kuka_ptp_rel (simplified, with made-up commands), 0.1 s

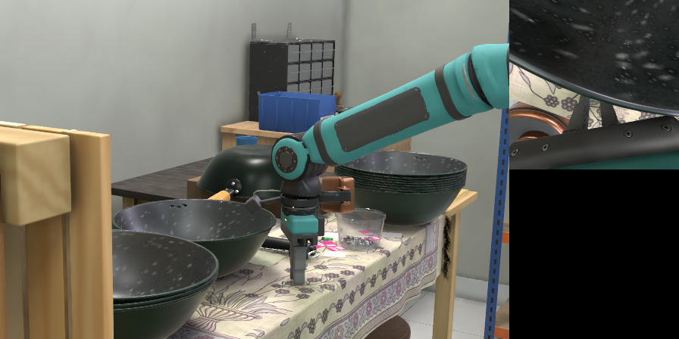R joints -37 14 102 0 64 132, 623 423 14, 0 0 -100, 100 -9 0, 18. Camera -719 845 492, 95 -24 -20, -24 -97 2

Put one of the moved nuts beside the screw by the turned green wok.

PTP_REL {A1 -0.04, A2 -0.07, A3 -0.18, A4 0.00, A5 0.24, A6 0.04}
